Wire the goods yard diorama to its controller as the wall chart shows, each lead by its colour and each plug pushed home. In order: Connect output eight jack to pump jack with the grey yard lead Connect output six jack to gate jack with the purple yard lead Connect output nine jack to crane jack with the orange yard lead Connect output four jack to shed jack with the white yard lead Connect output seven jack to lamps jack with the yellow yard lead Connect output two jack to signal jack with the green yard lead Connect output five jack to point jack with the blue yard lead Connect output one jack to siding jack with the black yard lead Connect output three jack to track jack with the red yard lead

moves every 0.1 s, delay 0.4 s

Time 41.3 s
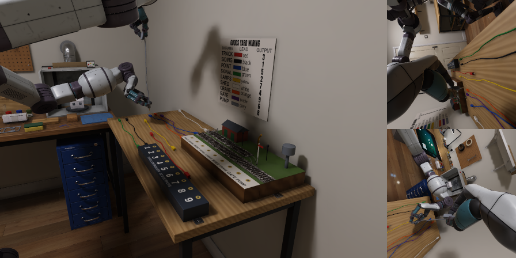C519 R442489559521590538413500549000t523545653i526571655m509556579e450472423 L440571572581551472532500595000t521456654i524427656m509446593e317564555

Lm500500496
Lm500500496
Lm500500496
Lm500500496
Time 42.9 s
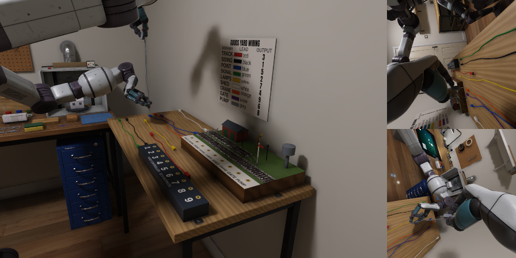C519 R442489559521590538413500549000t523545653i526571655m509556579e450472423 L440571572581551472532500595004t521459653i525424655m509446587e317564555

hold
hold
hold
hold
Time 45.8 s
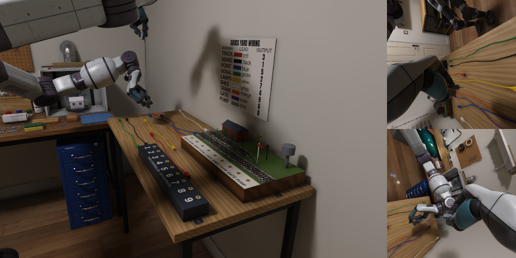C519 R442489559521590538413500549000t523545653i526571655m509556579e450472423 L442570571570571490532482593000t521454653i524429655m508446586e319556559

R504516472501501500500e523504467 L509484499500500501500m500500496
R508521460e530510453 L514476497499501502500e520489503
R509525453502501499500e530514449 L516474495
R510526451502501499500e529516446 L517471495500501501500m500498498
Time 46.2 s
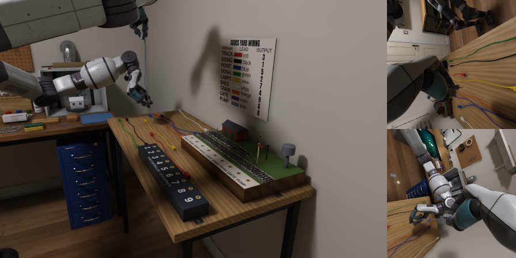C519 R442490557522590538413500549000t523545653i526571655m509556579e452472420 L442569571570571490532482593000t521454653i524429655m508446582e320556559

R508528451501502500500e525518446 L517474493499502502500
R508525452501502500500e520515446 L518471492
R510529451500501500500e517519449 L519476489499501502500
R511525452501501499500e514516447 L521472488499501501500e526484499
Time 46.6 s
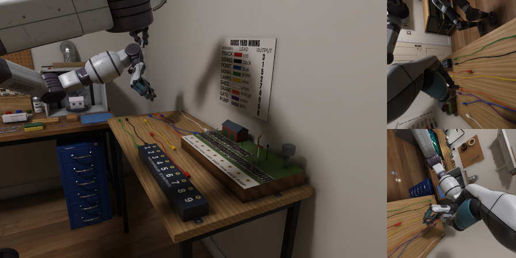C519 R445500539524588540414500551000t523545653i526571655m509556579e464478399 L449559569568572488534484593000t521454653i524429655m508445579e330551560

R511526451501502499500e511516447 L520474487499502501500e521478502
R511525451501502500500e508517447 L520474485500502501500e522479501
R511525451501501500500e505517447 L521474484499501501500e526484497
R512524452501501499500e502515447 L523475482499501502500
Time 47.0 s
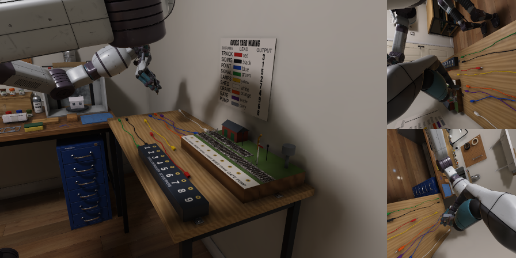C519 R450511519527587542415501553000t523545653i526571655m509556579e472484376 L457547565566573485536486592000t521454653i524429655m508444578e341545560

R513524451501502499500 L524475480499501502500
R513523451501502499500 L525476479499502501500e525479495
R514521451501502499500 L525477477499502501500e523476496
R514519451501502499500 L526477473499501501500e527480492
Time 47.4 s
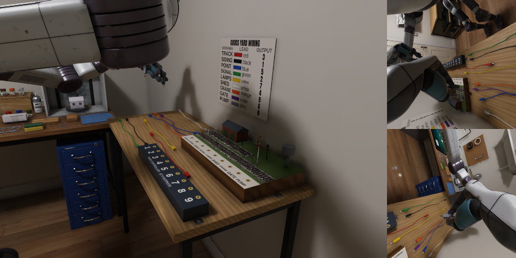C519 R455521498529585543417500555000t523545653i526571655m509556579e474491353 L466536558564575482539488591000t521454653i524429655m508444578e352538559

R515518451501502499500 L527478467499501501500e531486487
R517516452501502499500 L528479461499501501500e532489485
R517515454501502499500 L528480457499501501500e532489484
R516514457501501500500 L527483456499501501500e531490483
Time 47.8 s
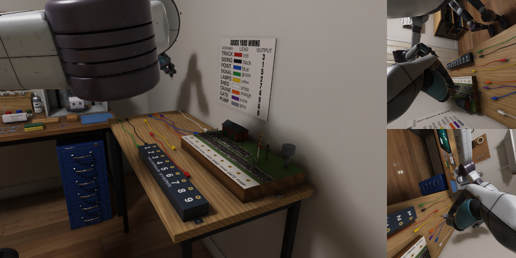C519 R461530477532584544419501558000t523545653i526571655m509556579e472498330 L477526548562576479541491591000t520454653i524429655m508444578e364529556

R516511460501501500500 L526482455499502501500e529490481
R516511462501502499500 L525483454e529490480
R515510463 L525485453499501500500e528492479
R515510465501501499500i502478491 L524485453499501500500e527490479
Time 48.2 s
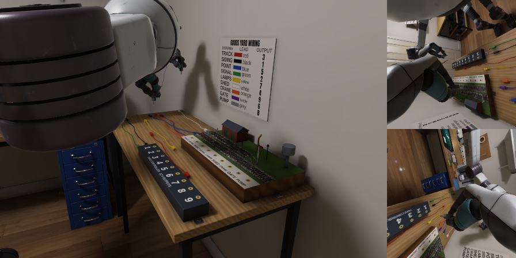C519 R468537457535582546420500560000t523545653i526571655m509556579e465504309 L489518531560577477543493590000t520454653i524429655m508444578e377524549

R515510466501501499500 L524487453499501501500
R515510467501502499500 L524486453499501501500
R515510469 L524488452499501501500
R515510471501502499500 L523489452499501501500
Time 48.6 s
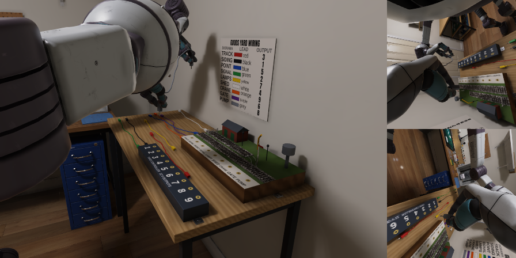C519 R475541442537581547421500562000t523545653i525571655m509556579e457507294 L500511511558577475545495589000t520454653i524429655m508444578e389520540

R515510472501502499500e483500479 L523489451e525486473
R514511473501502499500e484499480 L523490451499501501500e522484473
R514511476501502499500e485501483 L523490451e520479475
R513514480501502499500e487503486 L522493451499502501500e519479473
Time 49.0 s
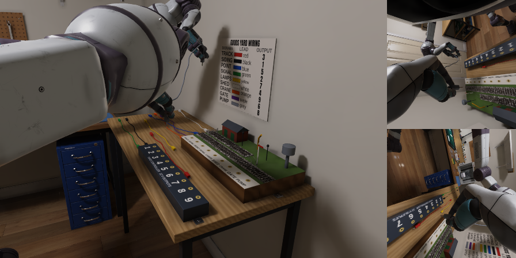C519 R482545428539579547423500564000t523545653i524571655m509556579e449509283 L510506490556578473547497588000t520454653i524429655m508444578e401515529

R512516484502503498500 L522496452498502500500e520486469
R510520489502507498500 L520511455496499499500e515505476
R509519494502511498500 L518526460495497498500
R506518498502512499500 L513540469495497498500
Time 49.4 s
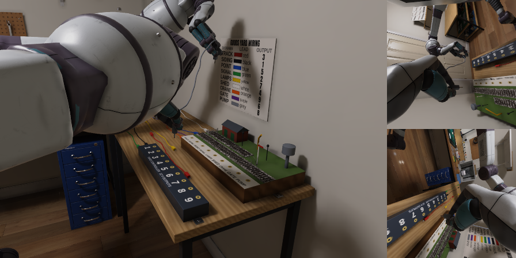C519 R488550418541578548425500566000t523545653i524571655m509556579e443510275 L520502469554579471549499587000t520454653i524429655m508444578e411506517

R504515499503511499500 L510546476495497498500
R504514498502510499500t503521493i504479492 L508551480495497498500e496538499
R503514498502509499500 L507552481496498499500
R503513499502508499500 L506552483496498499500
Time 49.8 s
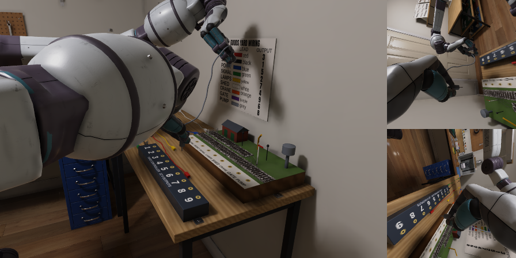C519 R492559415549575544434499575000t523545653i524571655m509556579e439511271 L528511451555577468547503588000t520454653i524429655m508444578e416513508

R503512499502508498500 L506553483496498498500
R503512499501508498500 L506553484496498498500
R502512500501508499500 L506552484496497499500e494533492
R502512500502509499500 L506551483496497499500e494530491
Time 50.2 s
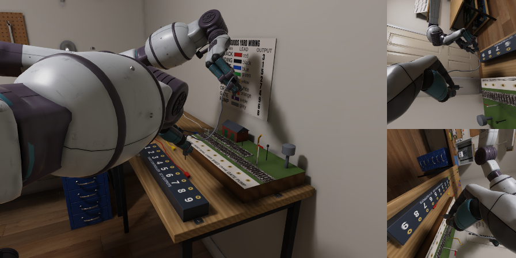C519 R494564414555574539445497583000t523545653i525571655m509556579e437512269 L532533443557574465544508590000t520454653i524429655m508444578e414528506

R502513500503510499500 L507550481496497498500e495529487
R502514501503511498500 L508544478497498498500e498525482
R502513501502511498500 L509536478497498499500e501518481
R501508501501507499500 L506520486
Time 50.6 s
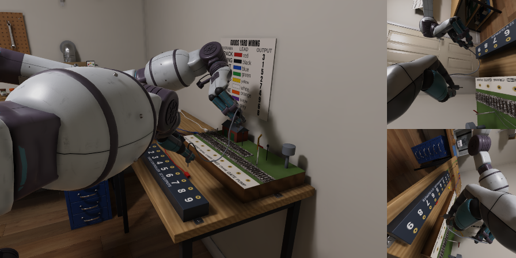C519 R496569414561572533455496589000t523545653i525571655m509556579e436513269 L535555436560571463541512591000t520454653i524429655m508444578e412543502

hold
L499499501
hold
hold
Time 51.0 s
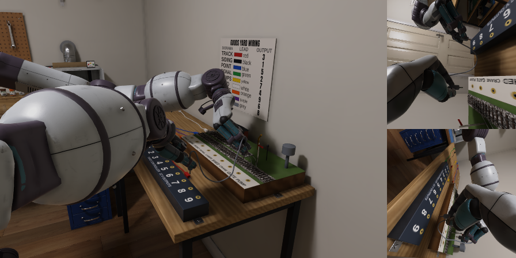C519 R497574414566570527468494595000t523545653i525571655m509556579e436515269 L538571428562569462538516591000t520454653i524429655m508444578e412550495

R501501499501500500500
hold
R500503500500501500500 L502504497
R500506502500503500500 L505512490
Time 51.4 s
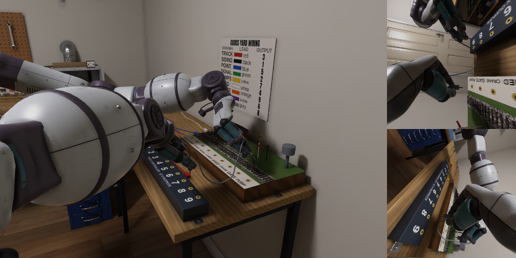C519 R496574414567570527468494595000t523545653i525571655m509556579e436515269 L538570428562569462538515591000t520454653i524429655m508444578e411551495

R501509502501503499500 L507516485
R502509501 L507514485e506499488
R502506500 L505508490e504496495
R500502501 L502503496
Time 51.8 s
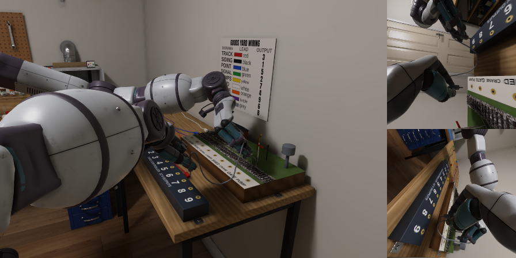C519 R497576414567570526470493595000t523545653i525571655m509556579e436516269 L539573426562569462538515591000t520454653i524429655m508444578e412551493

hold
hold
hold
hold
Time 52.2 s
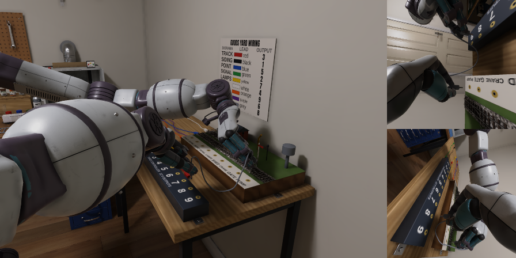C519 R497578414568569525471493596000t523545653i525571655m509556579e437518270 L541577422562569462538515591000t520454653i524429655m508444578e414550490

hold
hold
R500505498 L499504499
R500510497 L498509499
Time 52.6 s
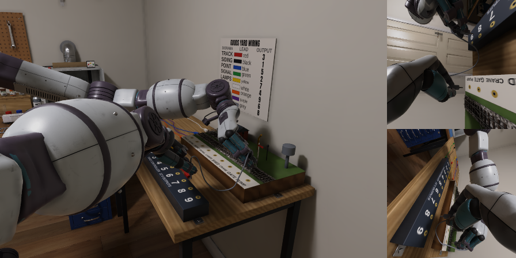C519 R497578414568569525471493596000t523545653i525571655m509556579e437518270 L541577422562569462538515591000t520454653i524429655m508444578e414550490

R499513496 L499511498501500499500
R499512496 L499510499
R500509497 L499507499
R500506499 L499506500
R500505500 L500505500
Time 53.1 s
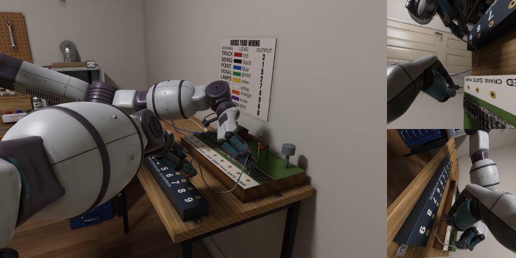C519 R497581414568569526471493596000t523545653i525571655m509556579e436519269 L541579422562569462538515591000t520454653i524429655m508444578e413552489

R500506500 L500506500
R500506500 L500505500e500499501
R500505500 L500505500e501497503
Le501497502
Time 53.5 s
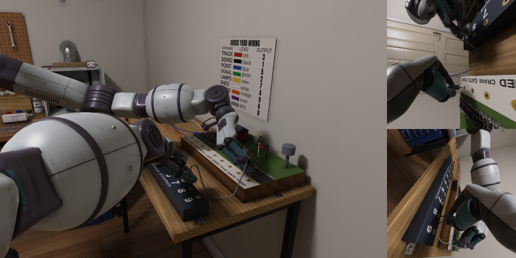C519 R497584413568569526471493596000t523545653i525571655m509556579e436520269 L541582421563569463538514591000t520454653i524429655m508444578e413553489

R501503499 L501503501
hold
hold
hold
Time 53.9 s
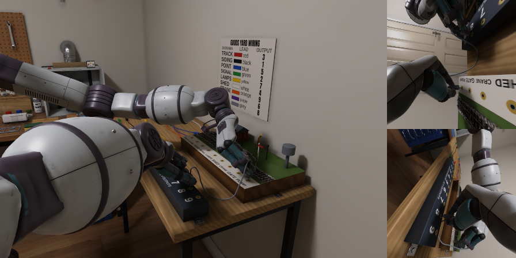C519 R497586413568569526471493596000t522545653i525571655m509556579e436521269 L540584421563568463539514591000t519454652i524429655m508444578e413553489

R501502499501501500500t505528488i505470486 L501502501498500501500t505471488i505530487
Rt505530487i505468485 L502502502497500502500t506469487i506531485e502497500
R502502499501500501500t505532486i506467484 Li506532485e502494502
R502502499 L502503502499500501500
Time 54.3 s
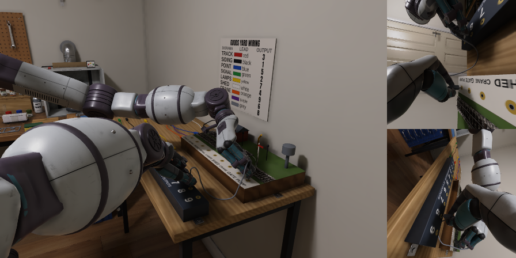C519 R497586413568569526471493595000t522545653i525571655m509556579e436521269 L541584421563568463539514591000t520454652i524429655m508444578e413552489

R502503499
R501504499 L501504501500500500500e500499502
R501505499 L501506501
R502507499 L502508502
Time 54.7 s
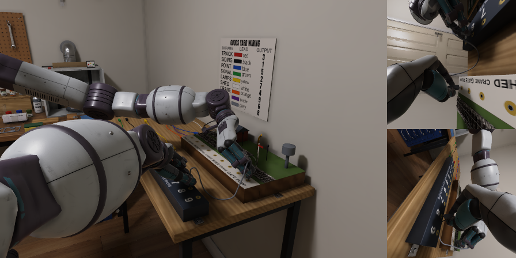C519 R497586412568569527472491596000t522546653i524571655m509556579e435521269 L541584421562568461538517591000t519453652i525429655m508444578e413551489

R503508499 L502509502
R502509498 L502509502
R502510498 L502511502
R503511498 L503512502
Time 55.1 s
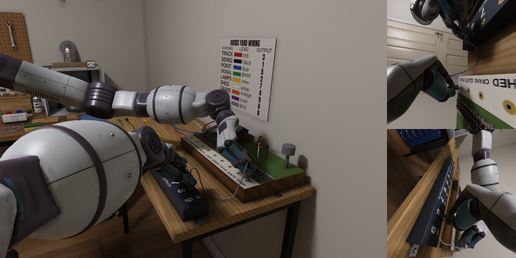C519 R497587412568569527472491595000t522546653i524571655m509556579e435521269 L541585422562568460538518591000t519453652i524429655m508444578e413551490

R503513498 L503513502
R504513498 L503514502e501499501
Rt507530487 Le501498502
Rt504531487i506467485
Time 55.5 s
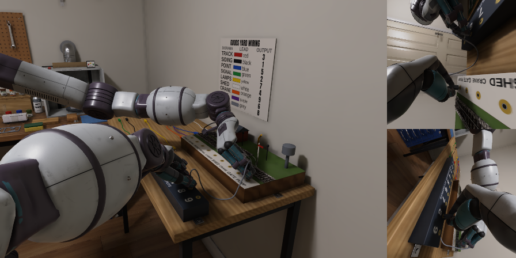C519 R497588412568568527471490595000t521546653i524571655m509556579e435522269 L541586422562568460539518590000t518453652i524428655m508444578e413551489

hold
hold
L503512501
L502513499
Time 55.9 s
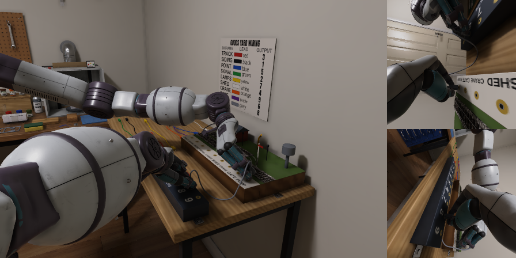C519 R497589412568568527471490595000t521546652i524571655m509556579e435522269 L541586422562567460539518590000t516452652i524428655m508444578e414550490

hold
L503514500
L505514503
L506514506
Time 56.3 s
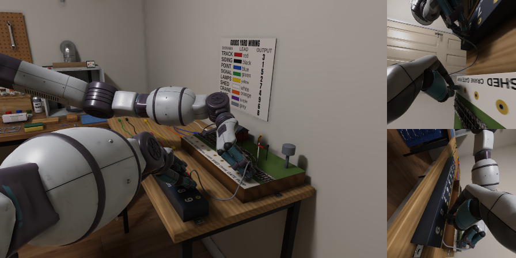C519 R497589412568568527472490595000t520547652i525572655m509556579e435522269 L541586422562567460539518590000t516452652i524428655m508444578e413551490

hold
L505512504
L504512502
L504512501
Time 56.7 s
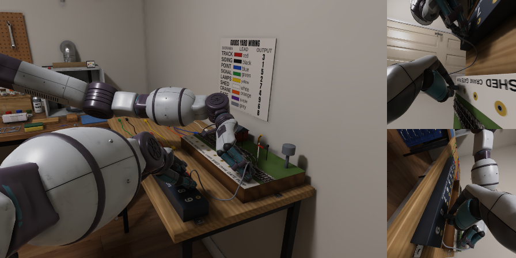C519 R497589412568568527472490595000t519547652i525572655m509556579e435522269 L541587422562568460539519590000t516452652i524428655m508444578e414551489

L504512501
Rt507530487i506466484
hold
hold
R503504500 L502505500
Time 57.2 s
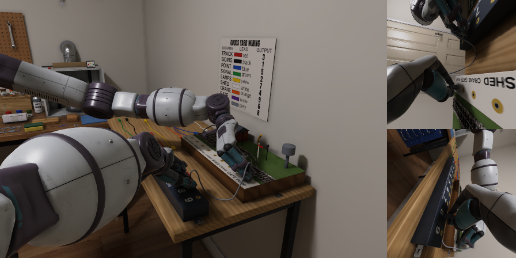C519 R497589412568568527472490595000t520547652i524572655m509556579e435522269 L541588422562568460539519590000t516452651i524428655m508444578e413551489

R502500501 L501500499
R501498501 L502498499t509470487
R501497501 L501497499
L501497499
hold
R500502500 L501501500
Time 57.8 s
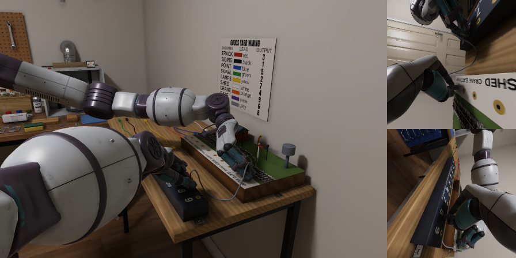C519 R497589412567569527472490595000t521547652i524572655m509556579e435522269 L541587422561568460538518591000t517452652i524428655m508444578e413551491

R500505500t503524491i504474489 L501504500
R500505500t501508497i501491497 L501505500t506480492i504524490m500501503
Rt500499500i499500500 Lt505498499i501505497m500501504
Ri495501500 Lt505511501i499492500m500503510
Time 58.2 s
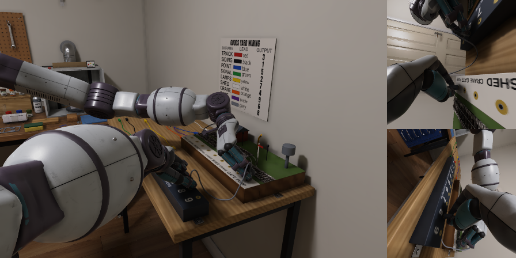C519 R497589412567569526472491596000t521547653i525572655m509556579e435522269 L541587422561569460538518591000t517452652i524428655m508444578e413551490

Rt501499500i499501500 L501504500t505513501i499490500m500501511
Ri499501500 Lt504513502i498489501
Rt501497500i498502499 Lt501506501i499495500m500499506
Rt501493500i498506499m500499504 Lt501503501i500499500
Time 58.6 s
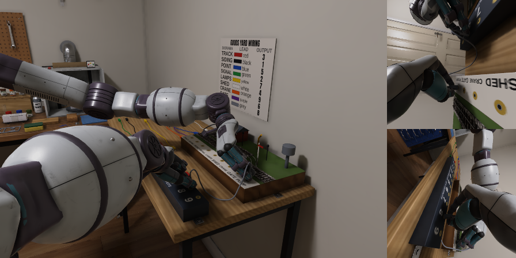C519 R497589413568568527472491595000t520545653i526573656m509556579e435522269 L541587422562568460538518591000t517454652i524428654m509445581e413551490

Rt501489500i497509498m500499503 Lt501502500i500501500
Rt501492501i499506500m500499509
Rt500496500m500500505
hold
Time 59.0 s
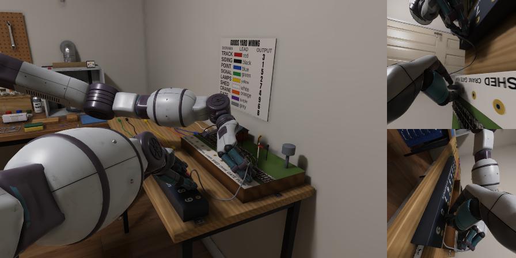C519 R497590412568569527472491596002t521543653i524575655m509556579e436523269 L541588422561568460538518591014t521466653i523417655m509446592e413551490

Rt500501500i500499500m500500503 Lt502501501
Rm500500503
Lt502500501
Rm500500503 Lt502500500
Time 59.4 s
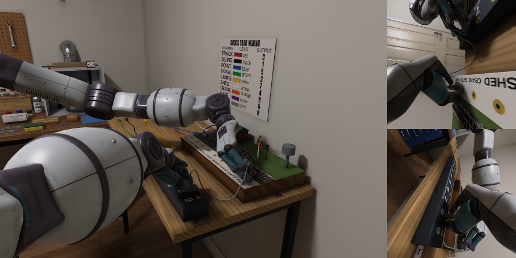C519 R497590412568569527472491596014t521535653i523582655m509555587e436523269 L541588422562568460538518591014t521466653i523418655m509446593e413551490

hold
Rm500500503
hold
R500501500
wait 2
Lt503500500
hold
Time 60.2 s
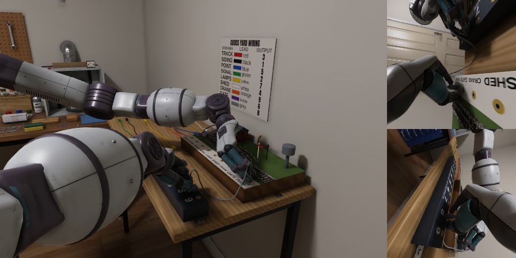C519 R497590412568569527472491596013t522535653i523582655m509554592e436523269 L541588422562568461538518591013t521466653i523418655m509446593e413551490

hold
R497499499t500497500i500502500 L491498506t501500500i500501500
R493498498 L482495514t501494499i501507499m500500498e485507527
R489497496 L475492524t501486497i502514497m500501496e479508538
R488496496 L472489529499499500500t501479494i503521494e476508541
R487497496 L474491531499494503500t499503501i499496501m500500501
R489496496 L481491530499489506500
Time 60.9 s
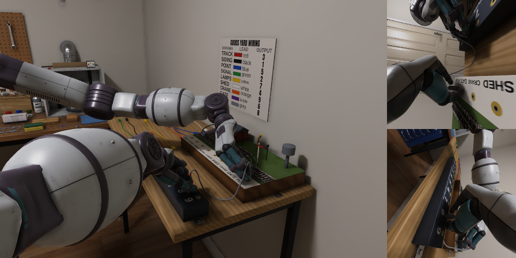C519 R496590412567569527472491595015t521533653i523583655m509554593e435522269 L537587424561569461538517591012t522465653i523420655m509446593e410553496

R490497496 L486492529500485507500
R490497497 L488492529500483507500
R490496498 L488492529499483507500i500499500m500500501e479491533
R490495499 L488492530499483507500
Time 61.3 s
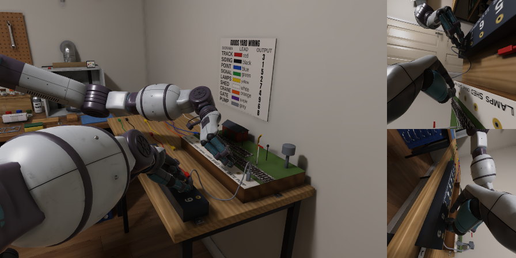C519 R490588410568569526472491596017t521532653i523584655m509554593e432521266 L527583437562571467529519594002t522458652i524425654m509446592e399556513

R491494500 L488493530500483507500
R492494501 L487495528500482508500
R493492503 L487494528500482508500
R493492503 L487494529500482507500
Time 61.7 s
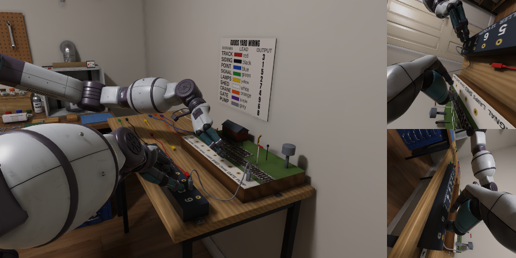C519 R486586409568569527472491595017t521532653i523584655m509554593e430520264 L522580450561577482502521598009t521463653i523421655m509446593e390552527

R493492504499499500500 L486495529499483507500e483483523
R493492505499498500500 L486495528500483508500e484483521
R494492506499498501500 L486494528500482508500e485486518
R495493506499498501500 L486496528500482508500e486489515
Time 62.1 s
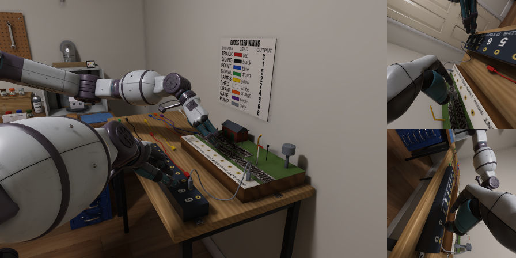C519 R483583410568569527472491596017t521532653i523584655m509554593e429519264 L516578463555583498473520594009t521463653i523421655m509446593e382546538

R496492506499498500500 L486494529500482507500e487489514
R496492506498498500500e506495504 L486495528500482507500
R496491506 L486495528500482508500
R496491507499498501500 L487494529500482507500
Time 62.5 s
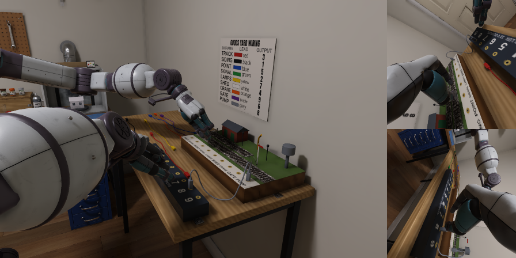C519 R480580412566570527469492595017t521532653i523584655m509554593e431519264 L509576476544589510448516584009t521463653i523421655m509446593e375540546

R496493507499498501500 L487495529498482506500
R497492507499498501500 L486495530495482504500
R497492507 L486495530493483503500
R497492507499499500500 L486495531493483502500
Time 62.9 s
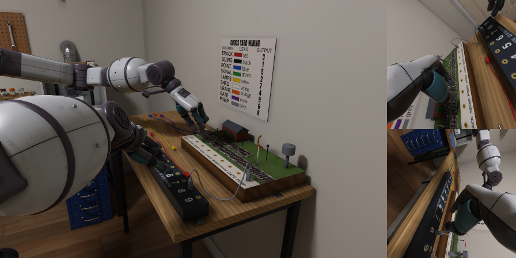C519 R478576415566570528467494594017t521532653i523584655m509554593e433517266 L502573488531593520426510567009t521463653i523421655m509446593e370537550

R497492507498498500500 L487496531494482502500e481498510
R498492507498498501500 L489498532494482503500e483497509
R498492507499498501500 L492499533494482502500e485498508
R497493507 L493501533494482502500
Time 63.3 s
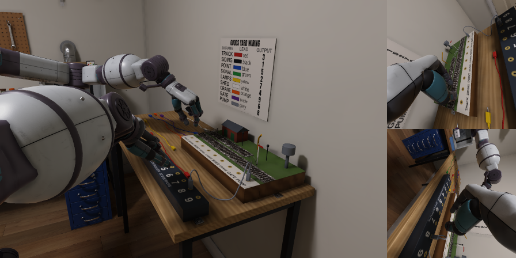C519 R477573418564571528465495593017t521532653i523584655m509554593e435517268 L496571501522596517411512545009t521463653i523421655m509446593e362537555

R497492508499498500500 L496502534494482503500
R497491508499498500500 L498503534493482503500
R498492507499498501500 L501506534493482502500
R497492507499498501500 L503508534494482502500
